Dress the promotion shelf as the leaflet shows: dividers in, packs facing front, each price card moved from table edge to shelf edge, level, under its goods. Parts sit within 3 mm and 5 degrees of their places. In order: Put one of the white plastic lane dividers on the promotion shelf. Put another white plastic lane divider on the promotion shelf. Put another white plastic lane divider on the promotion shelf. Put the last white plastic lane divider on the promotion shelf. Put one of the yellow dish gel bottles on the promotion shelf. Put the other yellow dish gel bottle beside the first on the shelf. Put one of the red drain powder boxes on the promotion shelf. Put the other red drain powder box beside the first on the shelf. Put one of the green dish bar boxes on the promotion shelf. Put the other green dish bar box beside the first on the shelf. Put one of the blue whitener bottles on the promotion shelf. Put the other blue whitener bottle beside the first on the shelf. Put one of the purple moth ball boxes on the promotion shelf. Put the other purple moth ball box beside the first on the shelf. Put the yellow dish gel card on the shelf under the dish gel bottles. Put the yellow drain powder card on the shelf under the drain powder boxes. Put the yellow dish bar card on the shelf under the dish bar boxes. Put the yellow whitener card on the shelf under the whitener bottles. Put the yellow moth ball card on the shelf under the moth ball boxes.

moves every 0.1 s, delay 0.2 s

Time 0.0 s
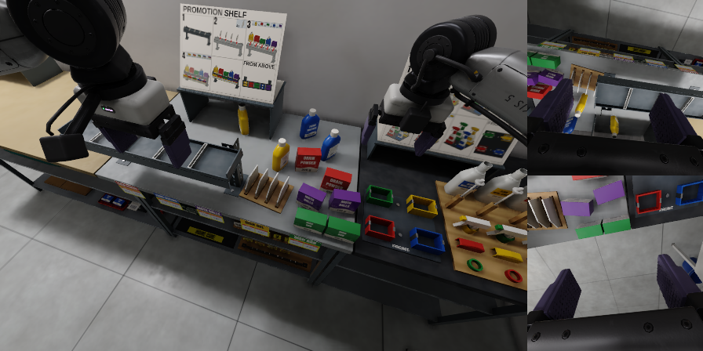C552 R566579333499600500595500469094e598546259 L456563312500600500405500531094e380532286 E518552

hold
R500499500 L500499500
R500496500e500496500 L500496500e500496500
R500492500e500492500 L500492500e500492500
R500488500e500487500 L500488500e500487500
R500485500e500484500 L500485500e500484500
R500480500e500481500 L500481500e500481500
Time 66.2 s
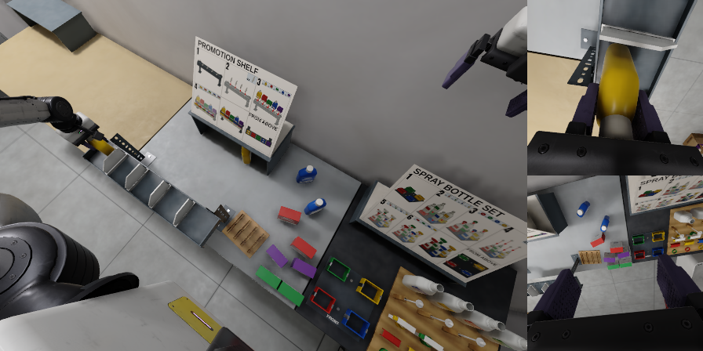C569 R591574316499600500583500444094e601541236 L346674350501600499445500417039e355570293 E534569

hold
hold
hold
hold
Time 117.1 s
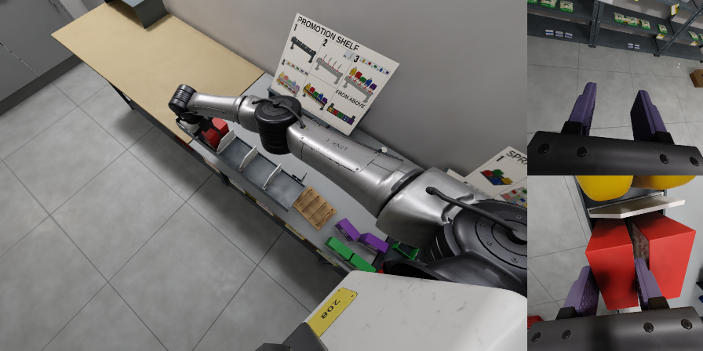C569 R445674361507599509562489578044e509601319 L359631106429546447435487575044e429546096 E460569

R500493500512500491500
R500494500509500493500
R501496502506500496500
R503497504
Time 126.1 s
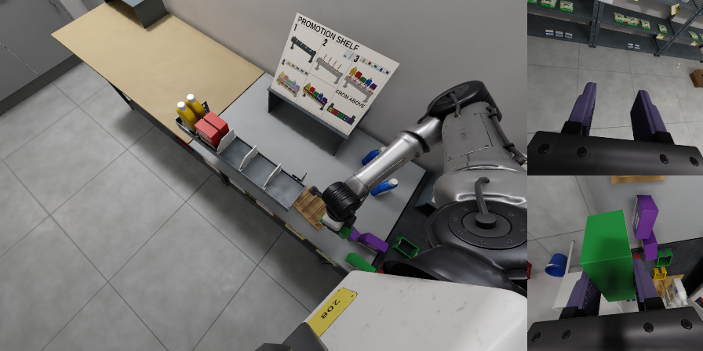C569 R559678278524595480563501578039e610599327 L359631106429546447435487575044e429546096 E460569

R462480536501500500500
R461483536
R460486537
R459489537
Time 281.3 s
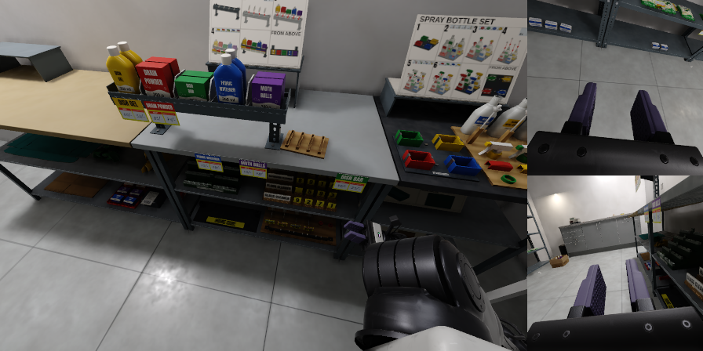C546 R570662344406472520520500598028e616638262 L438639048463546419407487535044e504553073 E431546

R509501547e497502547
R509501546e495501547
R508500541e494499542
R506500535e493499536
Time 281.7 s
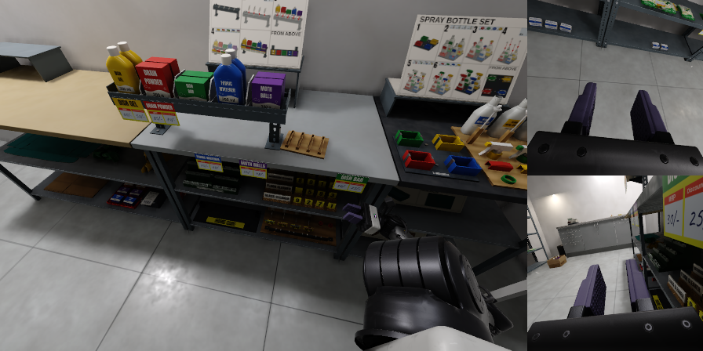C546 R574662365406472519520500598028e615640280 L438639048463546419407487535044e504553073 E431546

R505500526e494498528
R504500519e495498521
R502500511e497499512
Re499500504
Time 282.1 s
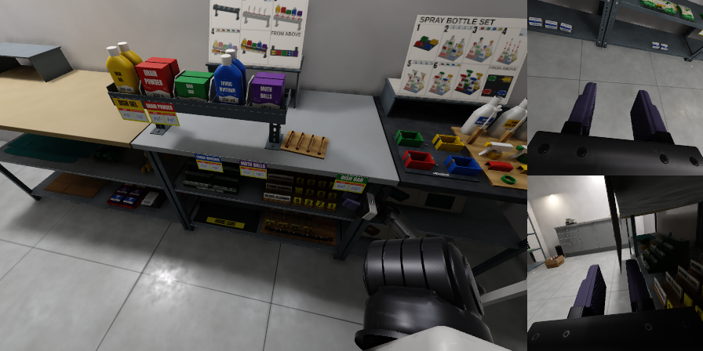C546 R577662378406472519520499598028e612640295 L438639048463546419407487535044e504553073 E431546

hold
hold
R501494499499500500500
R502488499
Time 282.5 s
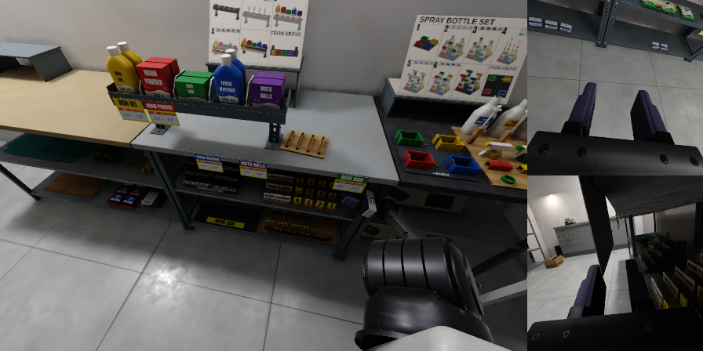C546 R577662381406472519520500598028e612639299 L438639048463546419407487535044e504553073 E431546

R502486500
R501486500
R500487500
R499489500
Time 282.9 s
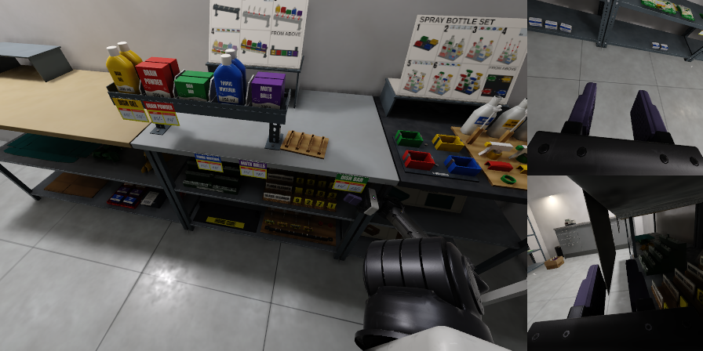C546 R578658381406472520520500598028e614638297 L438639048463546419407487535044e504553073 E431546

R500494500
hold
hold
hold
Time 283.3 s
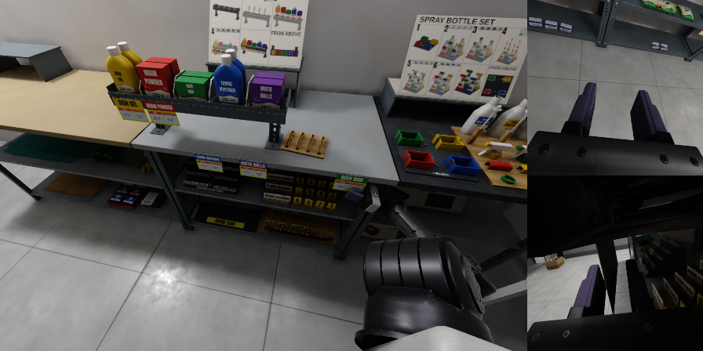C546 R578654380406473520520500598028e616636296 L438639048463546419407487535044e504553073 E431546

R499500500500500500472
hold
R500500500
hold
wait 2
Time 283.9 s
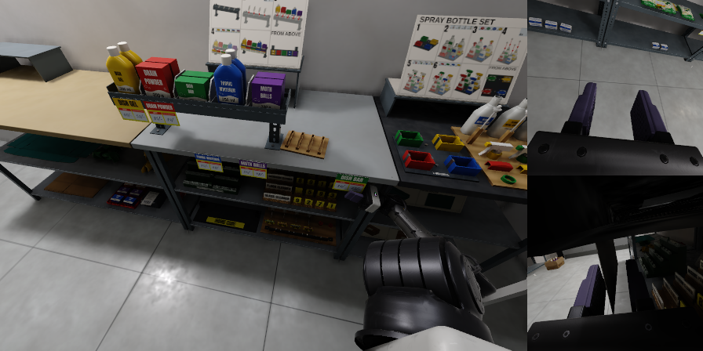C546 R578654381406472520520500598028e616636296 L438639048463546419407487535044e504553073 E431546

hold
hold
R499500498
R497499490
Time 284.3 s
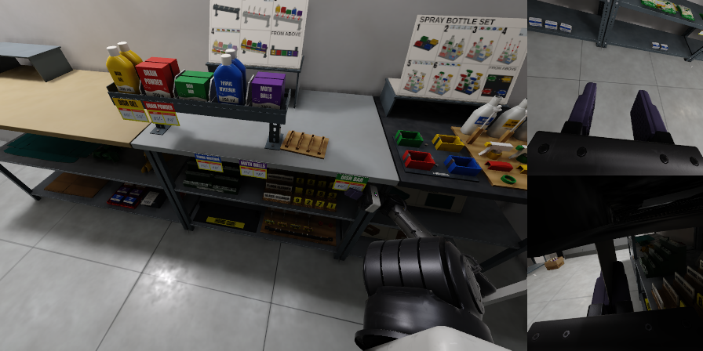C546 R578654381406472520520500598000e616636296 L438639048463546419407487535044e504553073 E431546

R491498481
R480496472e502505469
R467491469e500507465
R456486475
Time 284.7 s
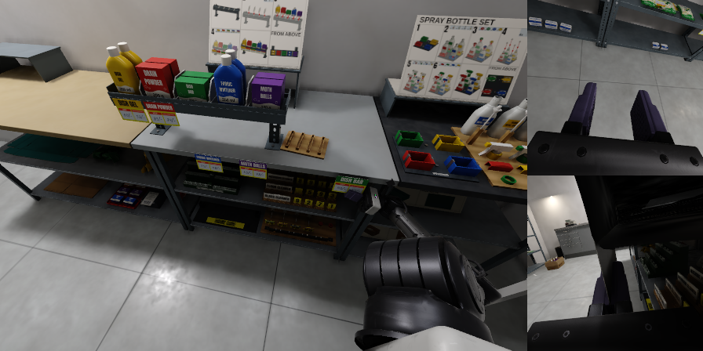C546 R576653377406472520520500598000e617637291 L438639048463546419407487535044e504553073 E431546

R450483485
R447481494
R447480499
R446480503
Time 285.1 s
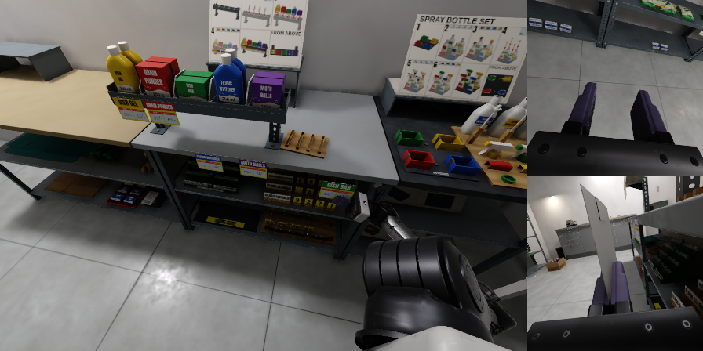C546 R562649367406473520521501598000e616639280 L438639048463546419407487535044e504553073 E431546

R446481505e488509517
R446480508e486510522
R447480510
R447480511
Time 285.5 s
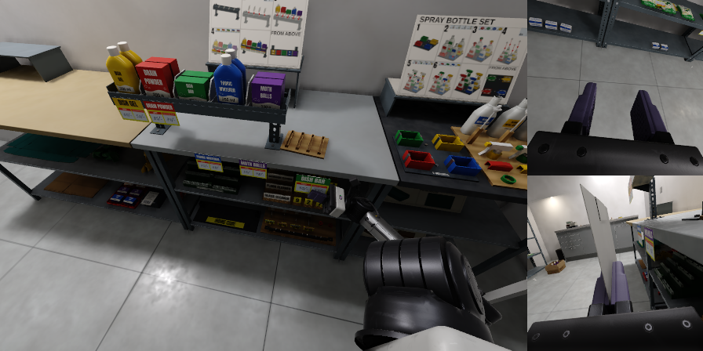C546 R536640367406472520520501598000e612642284 L438639048463546419407487535044e504553073 E431546

R448480511
R447480511
R447481511
R446480511
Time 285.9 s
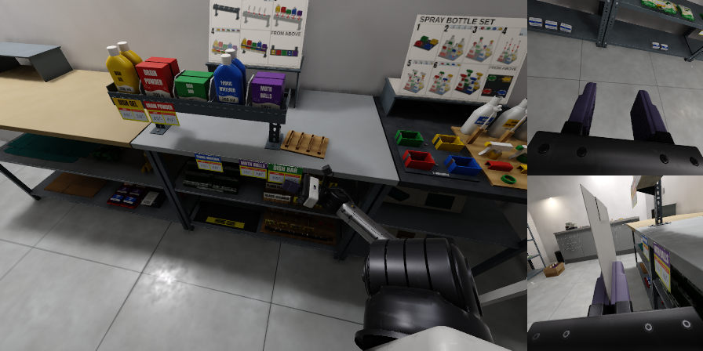C546 R514631371406472519520501598000e606645297 L438639048463546419407487535044e504553073 E431546

R447480511
R447480511
R447480512e466495540
R447480513e463493539
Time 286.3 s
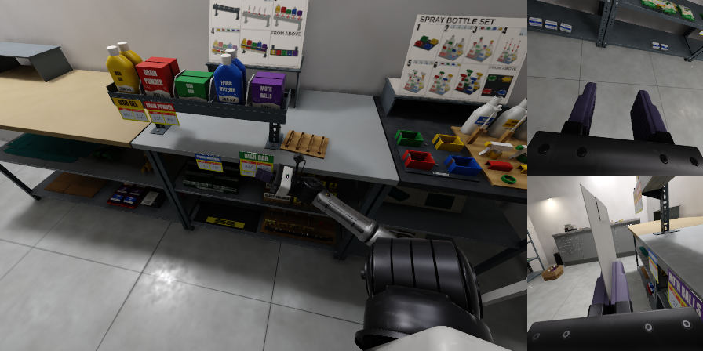C546 R491623375406472519520501598000e597645314 L438639048463546419407487535044e504553073 E431546

R447480515e462490540
R449481518500500500500e461486540
R451481521e459484537
R453481526e457482533
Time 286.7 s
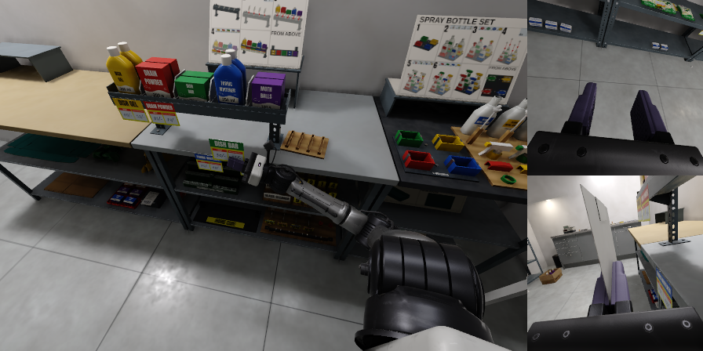C546 R469615380406473519520501598000e581642330 L438639048463546419407487535044e504553073 E431546

R456482532
R465485539
R476488543
R489493537
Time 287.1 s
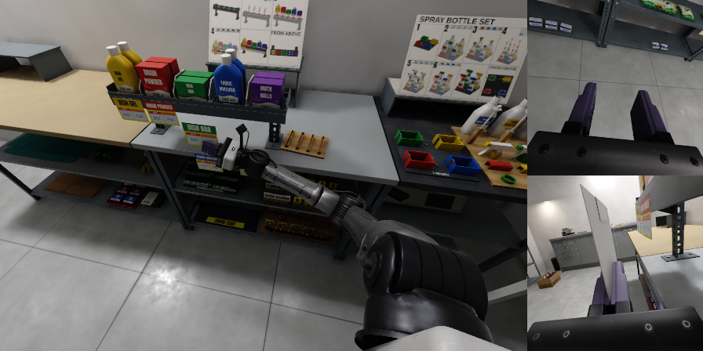C546 R448607390406472519519501598000e563636344 L438639048463546419407487535044e504553073 E431546

R499498527
R502501515
hold
hold
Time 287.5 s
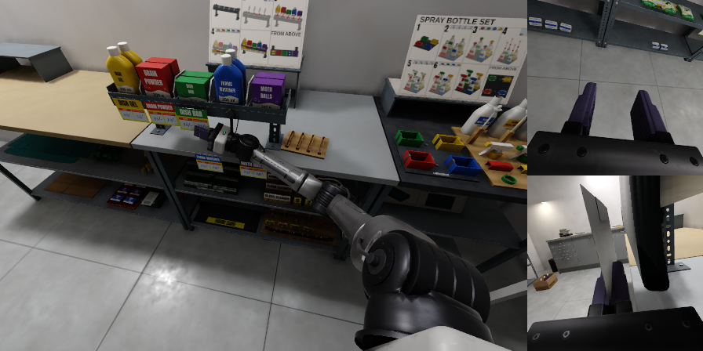C546 R442603405406472519519501598000e552630349 L438639048463546419407487535044e504553073 E431546

hold
R501500502499501500500
R501500504499501499500
R501500504
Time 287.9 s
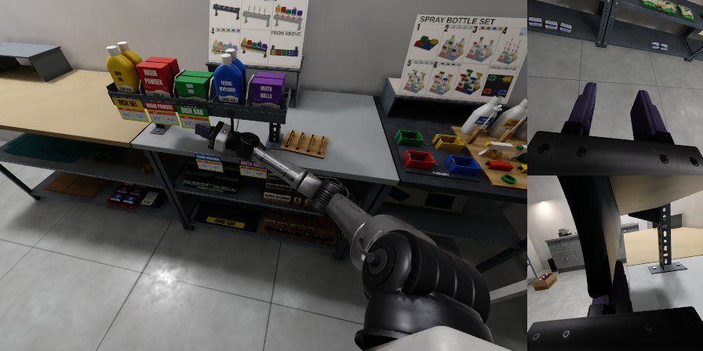C546 R442603406406472519520501598000e551629350 L438639048463546419407487535044e504553073 E431546

R501499505500500500500
R501500505
R501500504
hold
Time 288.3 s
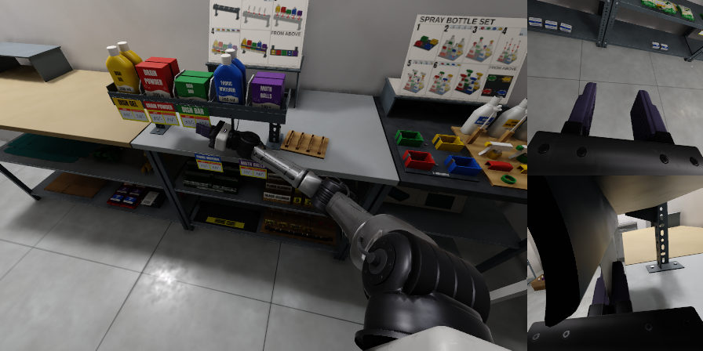C546 R443603408406473520520502598000e551629351 L438639048463546419407487535044e504553073 E431546

R500500503499500500500
hold
hold
hold
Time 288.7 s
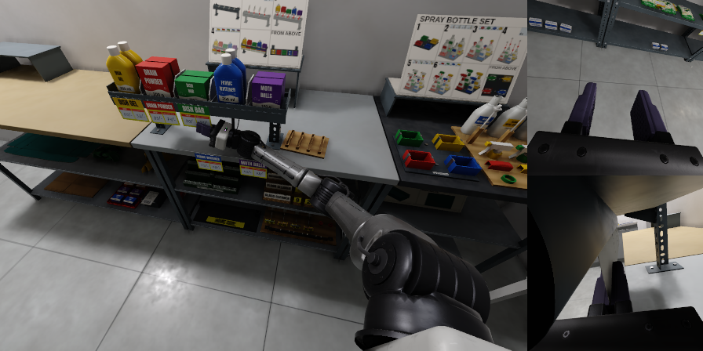C546 R443603408406473520520502598000e551628351 L438639048463546419407487535044e504553073 E431546

R500499501500500500500
hold
hold
hold
R500500500
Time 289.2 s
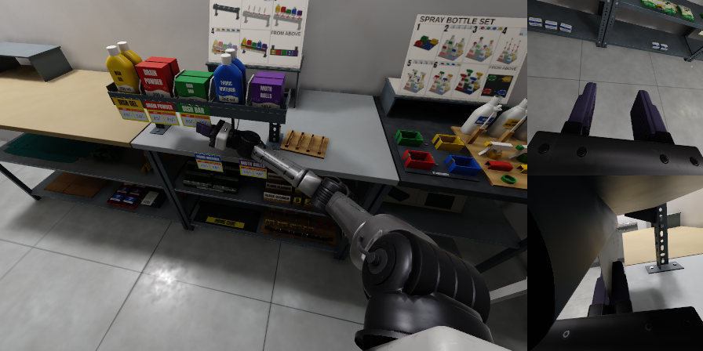C546 R443603408406473520520502598000e551628351 L438639048463546419407487535044e504553073 E431546

hold
hold
hold
R500500500500500500528
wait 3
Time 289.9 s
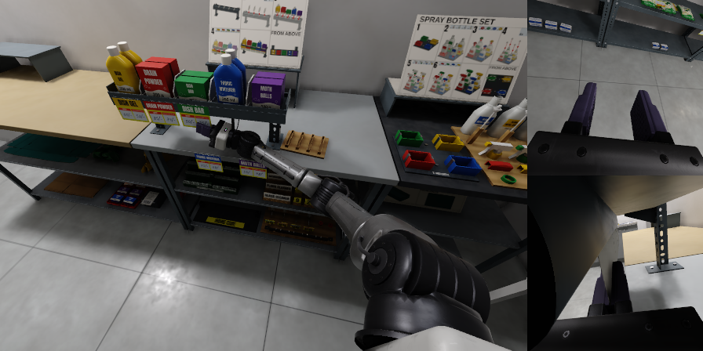C546 R443603408406473520520502598000e551628351 L438639048463546419407487535044e504553073 E431546

hold
hold
hold
hold
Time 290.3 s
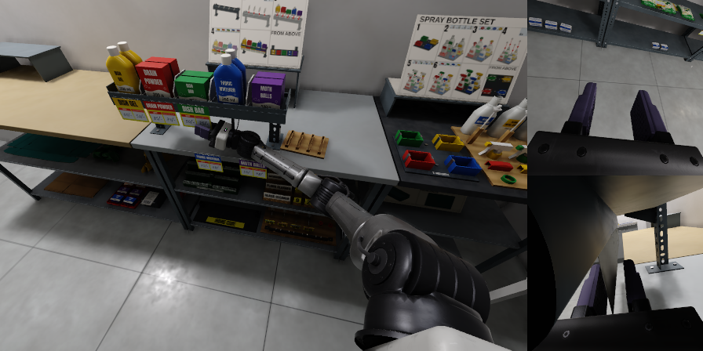C546 R443603408406473520520502598027e551628351 L438639048463546419407487535044e504553073 E431546

R502500500
R509500499
R517500498
R524501495
R528501493
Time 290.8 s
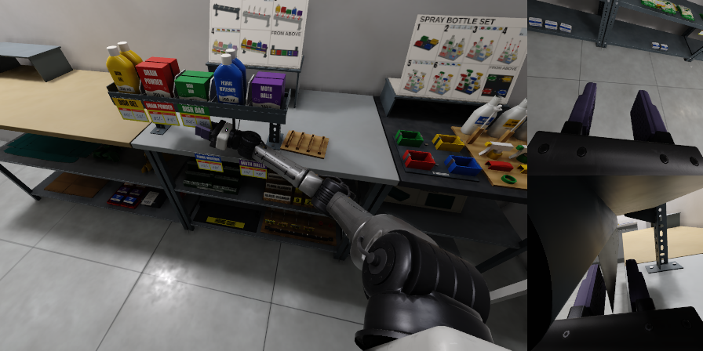C546 R444603408406473520520502598028e553629351 L438639048463546419407487535044e505553073 E431546

R530500491
R527499489
R517500480
R505503470
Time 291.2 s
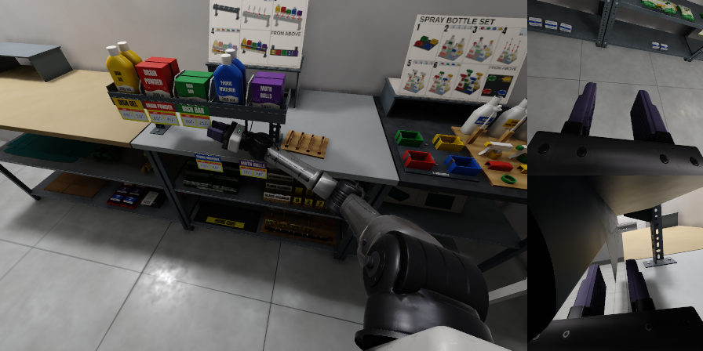C546 R454603406406473520520502598028e564629349 L438639048463546419407487535044e504553073 E431546

R493513463
R485525462500500501500
R482538471500500502500
R482546482501500502500
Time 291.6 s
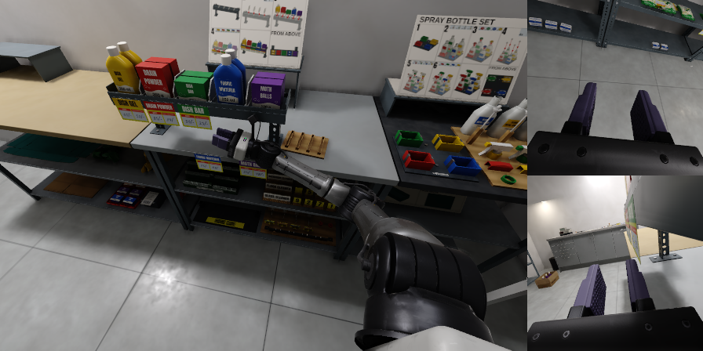C546 R459605394406473520520502598028e572632344 L438639048463546419407487535044e504553073 E431546

R482551491501500502500e466538464
R483552498501500502500e463532465
R483553502501500502500e461525470
R484553505501500502500e461517478
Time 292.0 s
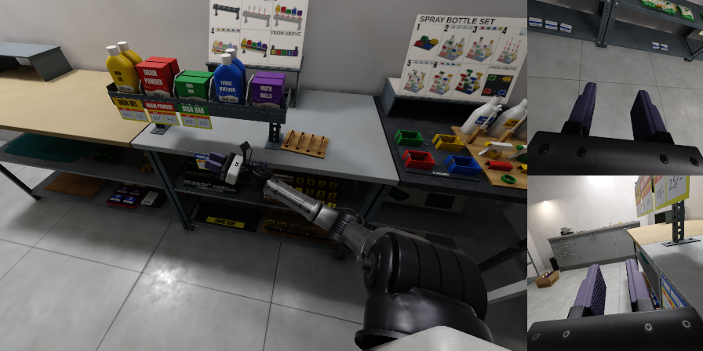C546 R452624385407471520521501598028e562648331 L438639048463546419407487535044e504553073 E431546

R485553509e460509485
R488551515501500501500
R491546523501500501500
R494537530500500501500
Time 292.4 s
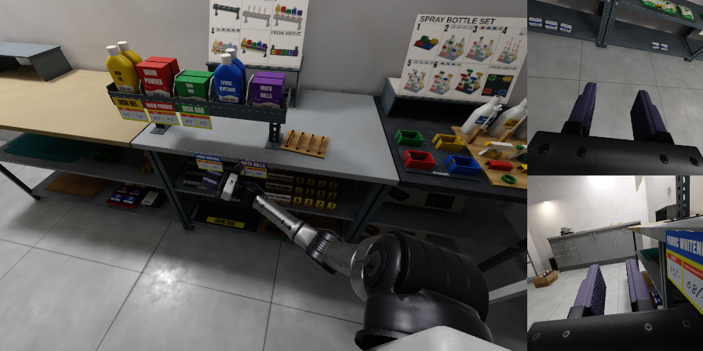C546 R445646387407467519520501598028e545655321 L438639048463546419407487535044e504553073 E431546

R500522535
R504509535
R506503530
R505501521
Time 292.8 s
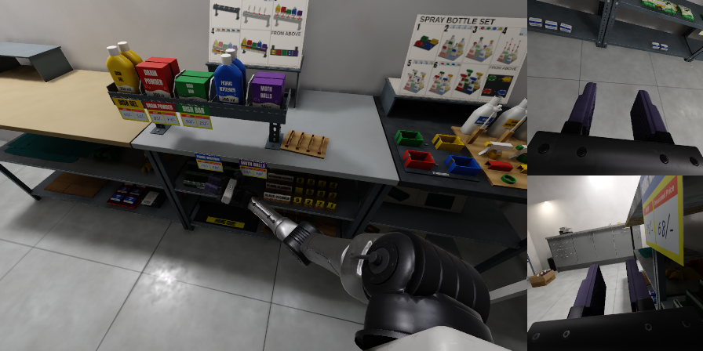C546 R442661396408465519520500598028e529649327 L438639048463546419407487535044e504553073 E431546

R502501511
R500501503
hold
hold
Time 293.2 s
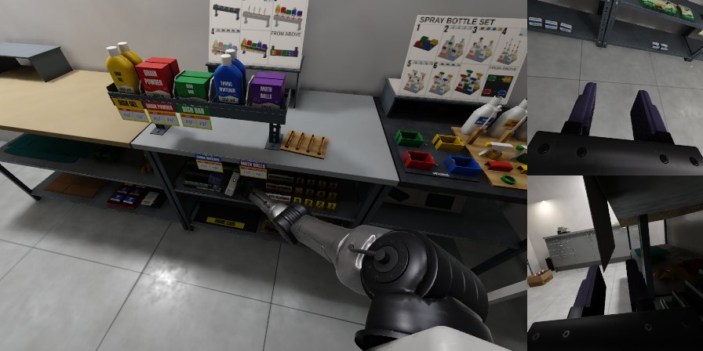C546 R444662408408466519520500598028e522639336 L438639048463546419407487535044e504553073 E431546

hold
R500499501
R500494501
R501489501
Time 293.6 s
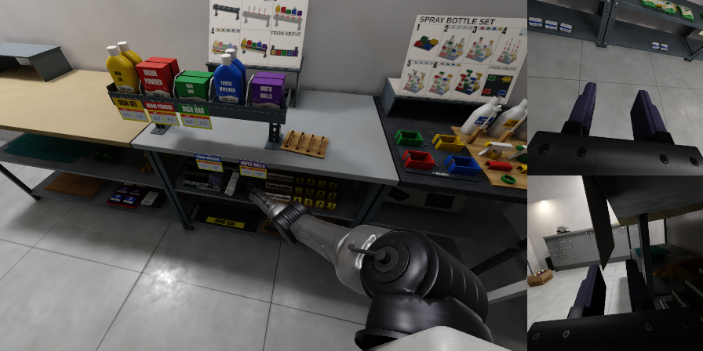C546 R444662408408466519520500598028e522639336 L438639048463546419407487535044e504553073 E431546

R501486500
R501485500
R500486500
R500488500
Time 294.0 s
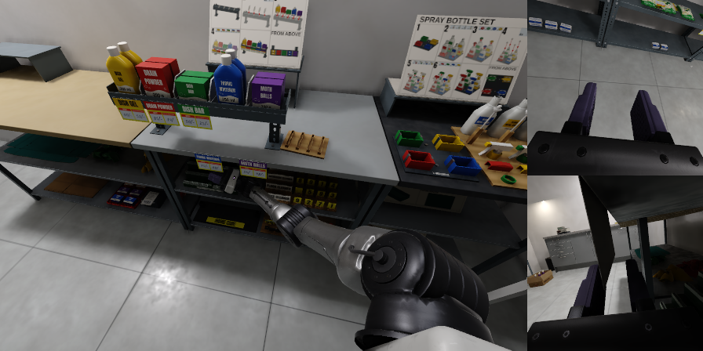C546 R444658408408466519520500598028e526642335 L438639048463546419407487535044e504553073 E431546

hold
hold
R500500500
hold
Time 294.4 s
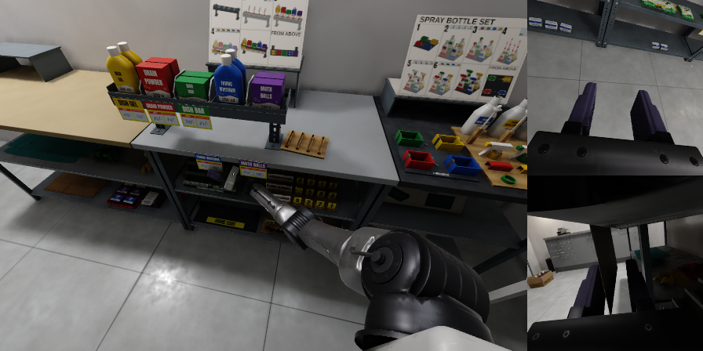C546 R444654408408466519520500598028e529643334 L438639048463546419407487535044e504553073 E431546

hold
hold
R500500500500499500472
hold
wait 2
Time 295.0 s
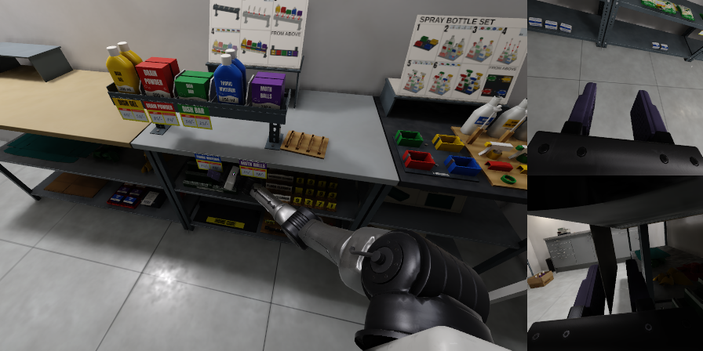C546 R444654408408466519520500598028e529643334 L438639048463546419407487535044e504553073 E431546

hold
hold
hold
hold
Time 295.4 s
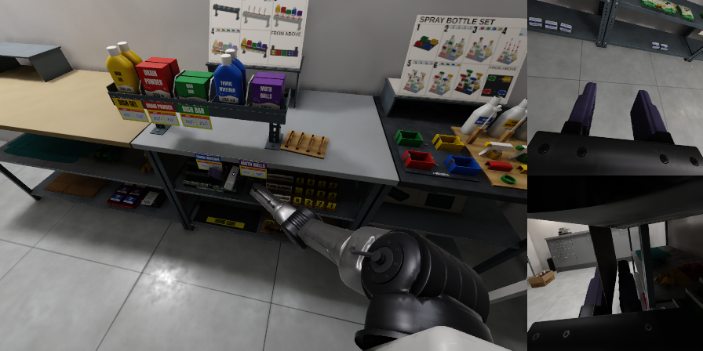C546 R444654408408466518520500598007e529643335 L438639048463546419407487535044e504553073 E431546

R499499497
R498499490
R497501483
R497501479
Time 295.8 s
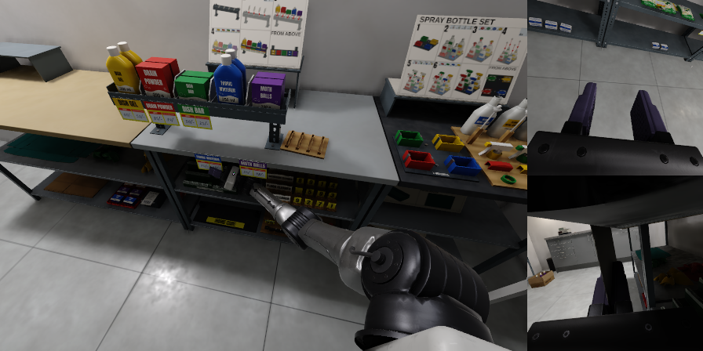C546 R444653408408466519520500598000e529643334 L438639048463546419407487535044e504553073 E431546

R497498476
R498494474
R502486472e520518479
R508474471e528516481
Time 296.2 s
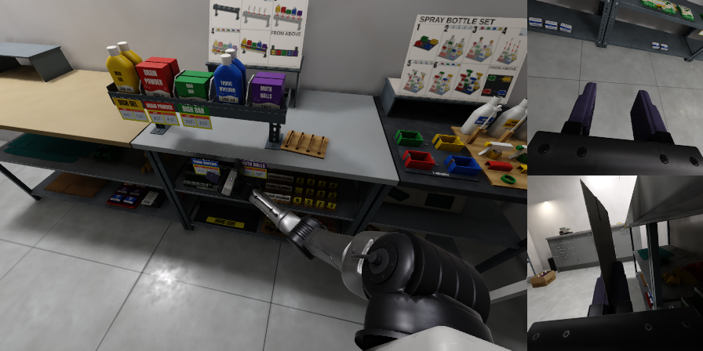C546 R443653401408466519520500598000e534649328 L438639048463546419407487535044e504553073 E431546

R515464475e536509489
R520457481e540501499
R523454487e540495507
R523453491e539490512
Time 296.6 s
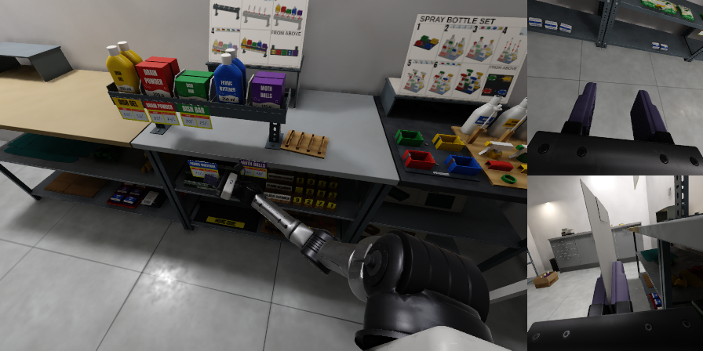C546 R446643388408466519520501598000e546655321 L438638048463546419407487535044e505553073 E431546

R523454495500500501500e537485516
R524454499
R525456506
R525459516
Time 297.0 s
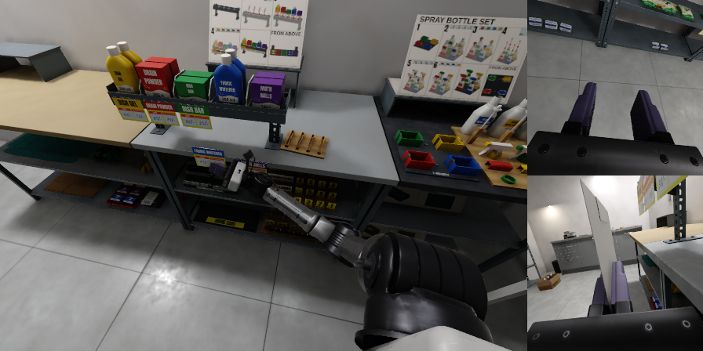C546 R455624383408466519520501598000e563651326 L438639048463546419407487535044e504553073 E431546

R524466526
R520475533500500500500
R514486532
R508493526
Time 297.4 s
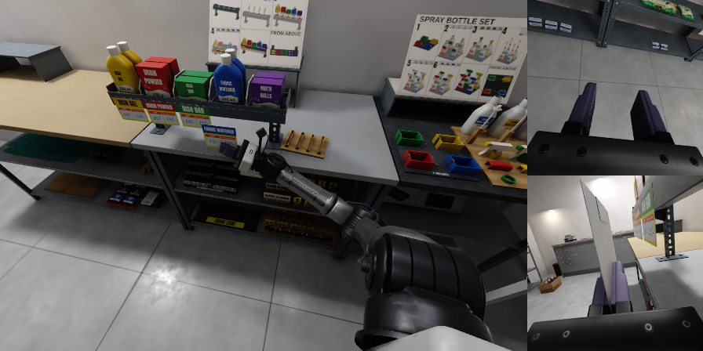C546 R466607390408466519520501598000e574640336 L438639048463546419407487535044e504553073 E431546

R504498516
hold
hold
hold
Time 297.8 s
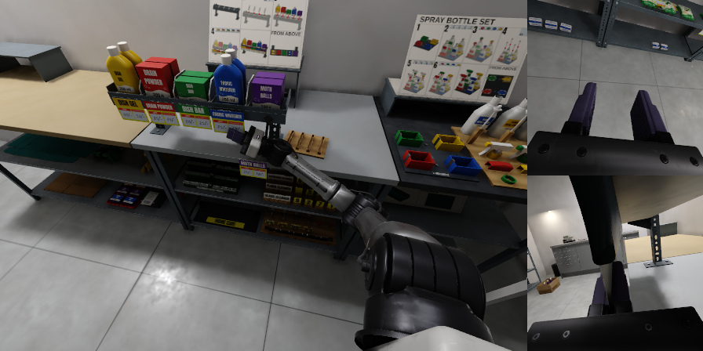C546 R470603400408466519520501598000e574635341 L438639048463546419407487535044e504553073 E431546

hold
R500500503
R501500505
R501499506499500500500
